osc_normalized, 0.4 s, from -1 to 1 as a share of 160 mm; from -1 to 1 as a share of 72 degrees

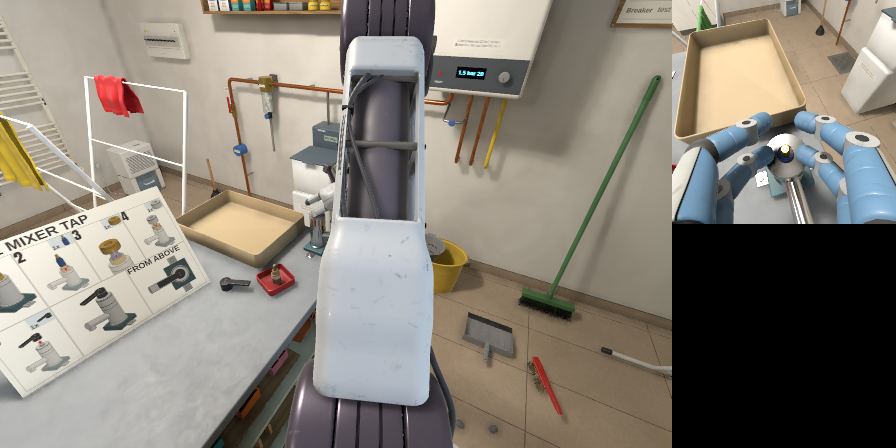R 616 -568 160, 75 -20 -63, -28 -96 -3, 20, tips 19 -18 146, 18 18 147, -18 19 147, -18 -18 147. Camera 194 112 643, 38 -73 -57, -89 -46 0

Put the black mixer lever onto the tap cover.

[0.012, 0.021, 0.112, 0.000, 0.000, 0.007, 0.44, 0.000, -0.057, 0.001, 0.000, 0.056, 0.000, 0.000, 0.053, -0.007, 0.000, -0.059, 0.004]
